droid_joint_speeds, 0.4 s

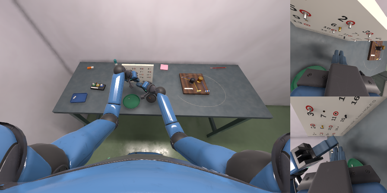R joints -17 17 82 46 -45 22, 652 73 101, 60 71 -38, 0 -47 -88, 4. L joints -4 30 81 24 -84 13, 689 81 110, 40 -43 -81, 0 -88 47, 4. Torso joints 695. Camera 101 2 759, 55 2 -83, 3 -100 0

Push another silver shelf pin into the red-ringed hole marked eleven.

[-0.01, -0.03, 0.04, -0.01, -0.01, 0.02, 1.00, 0.01, 0.05, -0.06, 0.01, 0.00, -0.01, 0.85, 0.000]
